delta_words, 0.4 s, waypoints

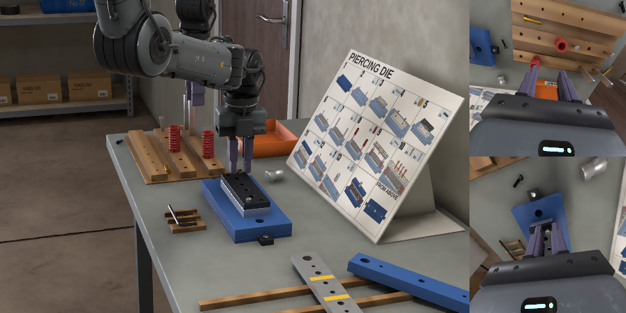R 17 531 1349, 0 100 0, 98 0 20, 18. L -85 451 1566, 0 100 -1, -30 1 95, 40. Base. Camera 605, 0 35 94, 100 -1 0

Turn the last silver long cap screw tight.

R down 1 near 1 ccw 51 L left 1 near 1 B500500500
